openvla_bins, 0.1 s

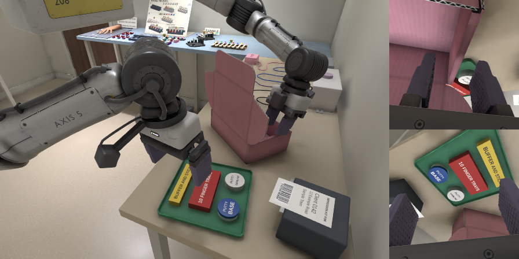R -28 59 399, 17 78 60, -77 -28 57, 94. L 226 -11 626, -27 85 45, 42 52 -74, 42. Base. Camera 464, -2 -81 -58

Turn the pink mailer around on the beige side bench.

128 128 128 128 128 128 255 129 135 130 128 128 128 114 128 128 128
